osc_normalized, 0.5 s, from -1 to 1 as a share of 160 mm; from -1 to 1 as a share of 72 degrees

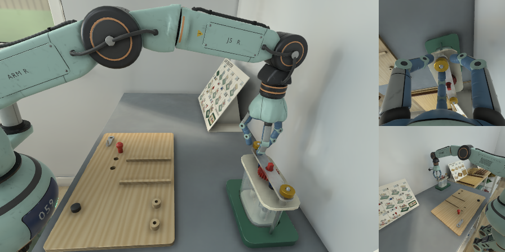R 686 36 174, 1 0 -100, 70 -71 0, 38, tips 0 -27 146, 23 13 147, -23 13 147. Base. Camera 439 -411 492, 9 86 -49, 100 -8 4

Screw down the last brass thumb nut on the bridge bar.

[0.000, 0.000, 0.000, -0.009, -0.004, 0.822, 0.47, 0.000, 0.000, 0.000, 0.000, 0.000, 0.000, 0.000, 0.000, 0.000, 0.000, 0.000, 0.000]
